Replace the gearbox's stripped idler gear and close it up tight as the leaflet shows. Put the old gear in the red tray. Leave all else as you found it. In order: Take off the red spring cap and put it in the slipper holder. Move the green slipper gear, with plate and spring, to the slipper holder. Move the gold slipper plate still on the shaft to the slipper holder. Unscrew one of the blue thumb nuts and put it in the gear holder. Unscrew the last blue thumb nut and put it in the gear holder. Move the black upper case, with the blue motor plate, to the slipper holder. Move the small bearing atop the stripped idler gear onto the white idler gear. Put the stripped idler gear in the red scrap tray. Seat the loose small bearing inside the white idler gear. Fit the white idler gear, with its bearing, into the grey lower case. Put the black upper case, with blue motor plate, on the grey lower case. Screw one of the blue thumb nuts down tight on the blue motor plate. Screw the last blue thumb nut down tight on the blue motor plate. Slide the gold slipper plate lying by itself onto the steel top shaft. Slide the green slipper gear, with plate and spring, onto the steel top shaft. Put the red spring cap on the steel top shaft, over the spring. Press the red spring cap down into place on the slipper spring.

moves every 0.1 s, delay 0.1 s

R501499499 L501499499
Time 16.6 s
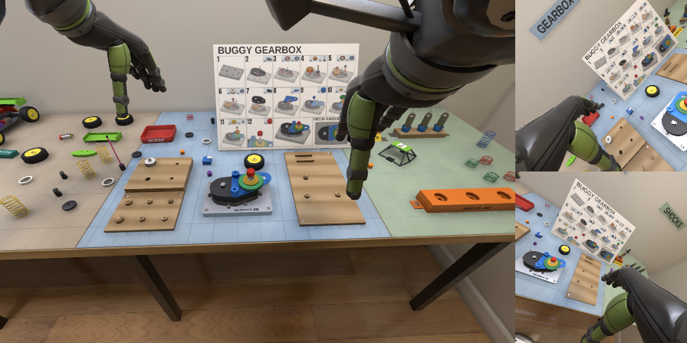C541 R530544309499600501520500598096t515488623i521606624m504606625r487607622l472604602e600507268 L448542352501600500480500402096t515512623i521394624m504394625r487393622l472396602e389537294

R501498499 L501497499
R501494499e500495500 L501494499e500495500
R501489499e500489500 L501488499e500489500
R501483499e500484500 L501483499e499484500
R501480499e500481500 L501479499e500481500
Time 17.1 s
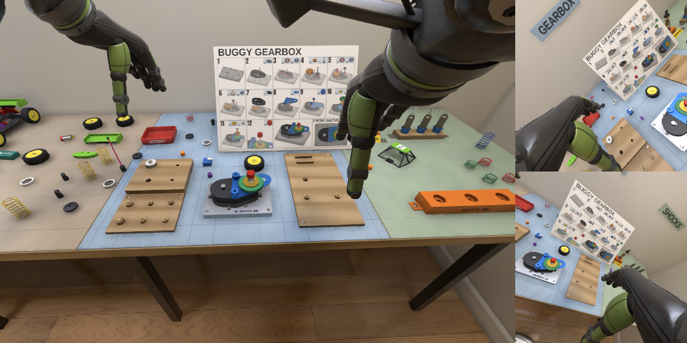C541 R531543309499600501520500598096t515488623i521606624m504606625r487607622l472604602e600506268 L448542352501600500480500402096t515512623i521394624m504394625r487393622l472396602e389535294

R501476499e500479499 L501475499e501478501
R501474499e499478499 L501474499e501478501
R501477499e500479500 L501477498e501479500
R501478498e500479500 L501477498e500479500
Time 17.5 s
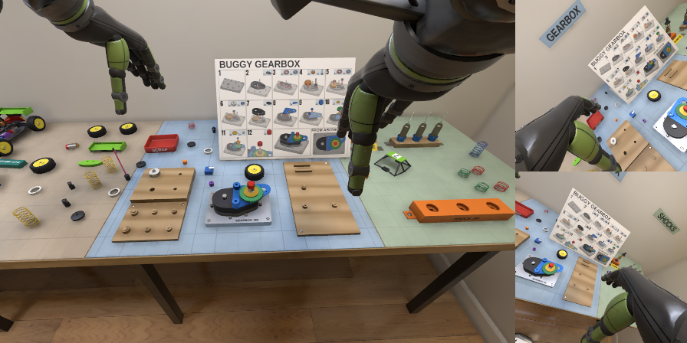C541 R531542309499600501520500598096t515488623i521606624m504606625r487607622l472604602e600507268 L448541352501600500480500402096t515512623i521394624m504394625r487393622l472396602e390536294

R501478498e500479500 L501477499e500479500
R501478499e500479500 L501477499e500479500
R501479499e500479500 L501479499e500480500
R501479499e500479500 L501479499e500479500
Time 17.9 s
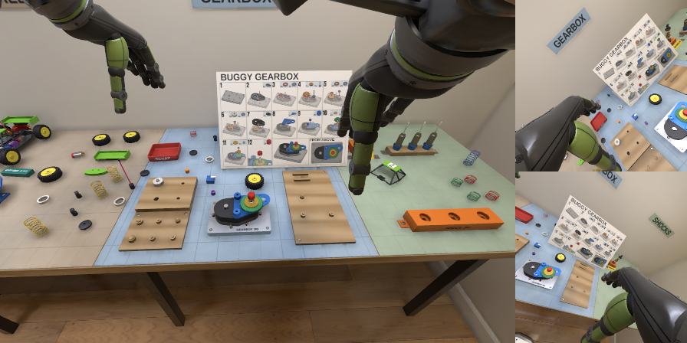C541 R531542309499600501520500598096t515488623i521606624m504606625r487607622l472604602e600506267 L448540352501600500480500402096t515512623i521394624m504394625r487393622l472396602e390535294

R501480498e500480500 L501479499e499480500
R501478498e500480500 L501477498e500479500
R501479498e500480500 L501479498e500480500
R501479499e500480500 L501478498e500480500
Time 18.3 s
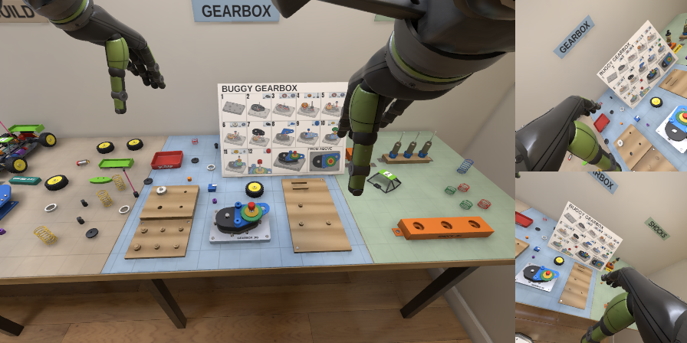C541 R531542309499600500520500598096t515488623i521606624m504606625r487607622l472604602e600507267 L448541352501600500480500402096t515512623i521394624m504394625r487393622l472396602e390536294

R501480499e500480500 L501480498e500480500
R501480498e500480500 L501479498e500480500
R501480498e500480500 L501479499e500480500
R501478498e500480500 L501478499e500480500
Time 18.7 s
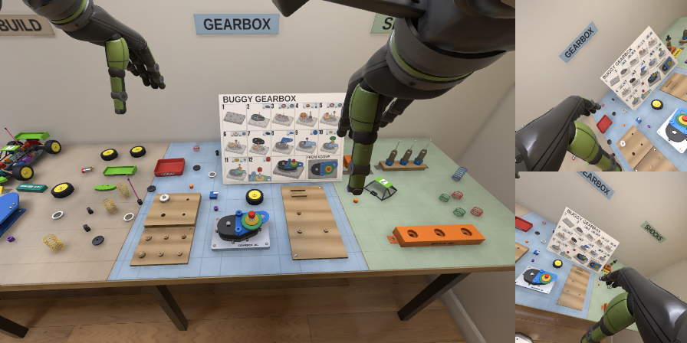C541 R531542309499600500520500598096t515488623i521606624m504606625r487607622l472604602e600506267 L448541352501600500480500402096t515512623i521394624m504394625r487393622l472396602e390535294

R501478499e500480501 L501478498e500480500
R501478499e500479501 L501478498e500479500
R500478499e500478500 L501478499e500478500
R500480498e500479500 L501479499e500480500
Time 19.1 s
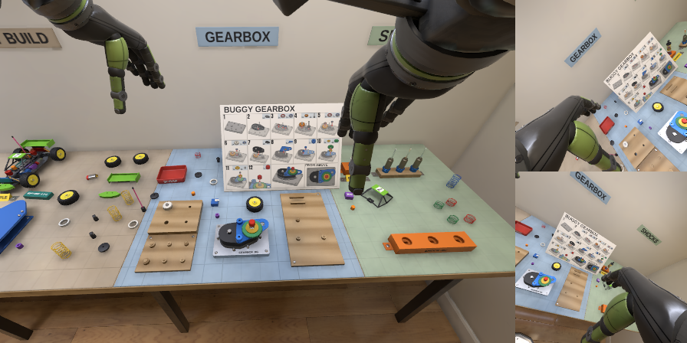C541 R531542309499600501520500598096t515488623i521606624m504606625r487607622l472604602e600506267 L448541352501600500480500402096t515512623i521394624m504394625r487393622l472396602e390535294

R501484498e501482501 L501483498e498482499
R501489498e501486502 L501489498e498486499
R501494499 L501494498
hold
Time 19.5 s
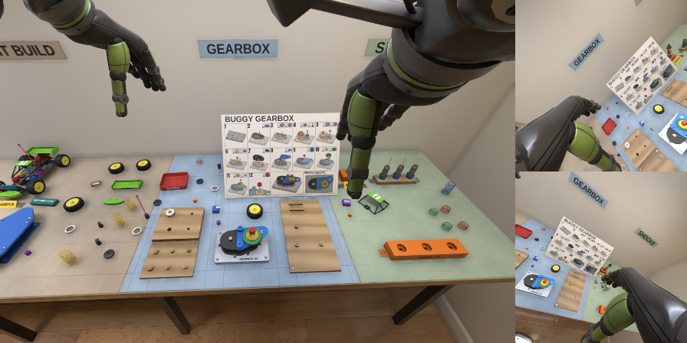C541 R530544309499600501520500598096t515488623i521606624m504606625r487607622l472604602e600507268 L448543352501600500480500402096t515512623i521394624m504394625r487393622l472396602e389537293

hold
hold
hold
hold
L501498499 B502500507
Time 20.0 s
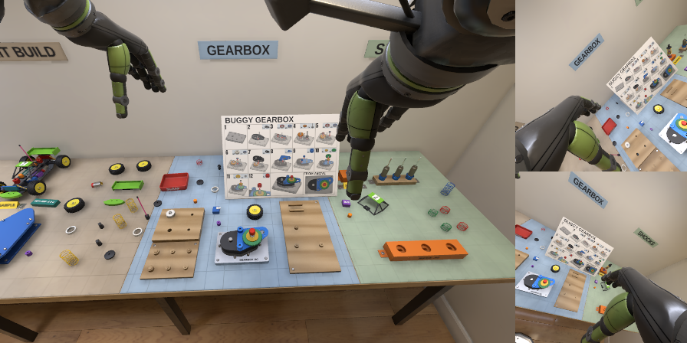C541 R530544309499600501520500598096t515488623i521606624m504606625r487607622l472604602e600507268 L448542352501600500480500402096t515512623i521394624m504394625r487393622l472396602e389537293

B506499522
R501499499 B511498541
B514498554
B516498560
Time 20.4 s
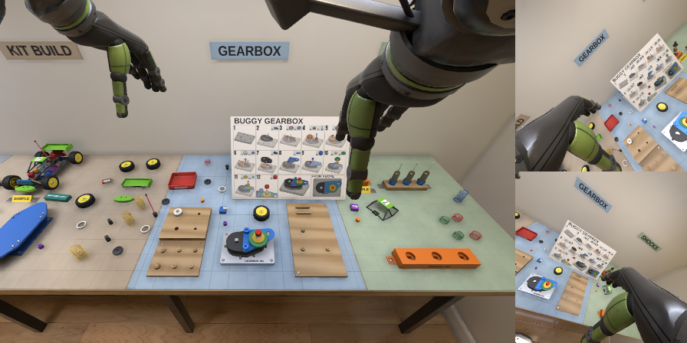C541 R530544309499600501520499598096t515488623i521606624m504606625r487607622l472604602e599507271 L448542352501600500480500402096t515512623i521394624m504394625r487393622l472396602e388537292

B515498557
B512498546
B508499530
hold
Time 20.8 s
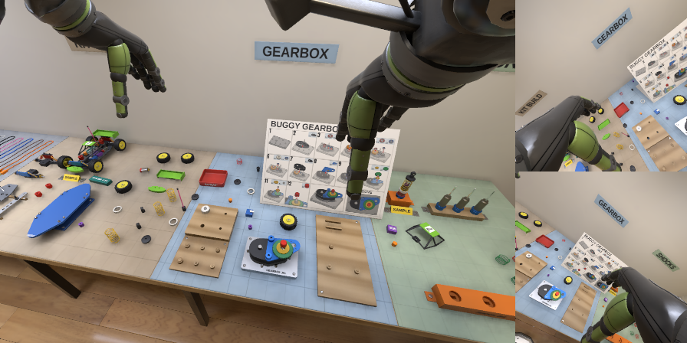C541 R530544309499600500520500598096t515488623i521606624m504606625r487607622l472604602e600507267 L448543352501600500480500402096t515512623i521394624m504394625r487393622l472396602e389537292

hold
hold
hold
hold
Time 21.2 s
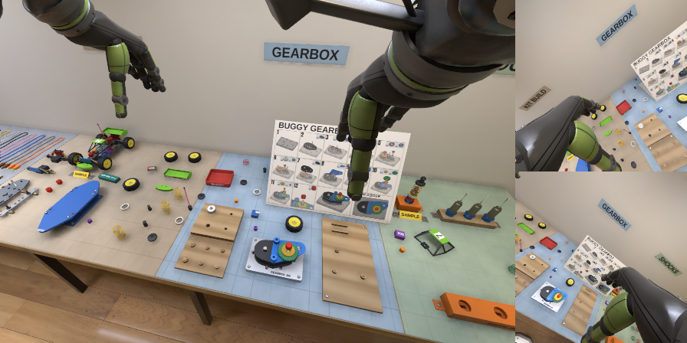C541 R531543308500600501520499598096t515488623i521606624m504606625r487607622l472604602e600507267 L448542352501600500480500402096t515512623i521394624m504394625r487393622l472396602e389537293

hold
hold
hold
hold
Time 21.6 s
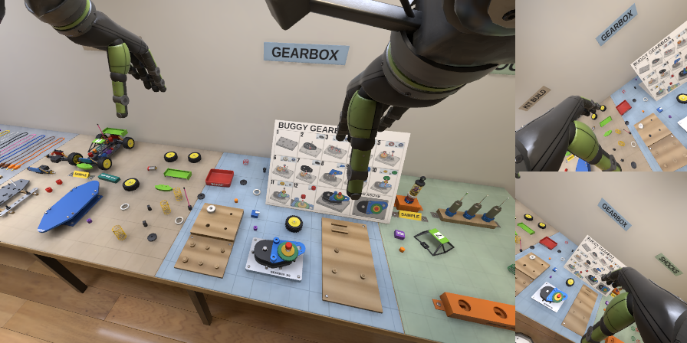C541 R530544309499600500520500598096t515488623i521606624m504606625r487607622l472604602e600507267 L448542352501600500480500402096t515512623i521394624m504394625r487393622l472396602e389537293

R501499498 Lt501499500i500499500
Lt524485503i501491496m500495499r500499500
L501499499t552455494i503480490m500483497r499490497l499497498
Lt557427475i505465476m500470490r498479491l496495496
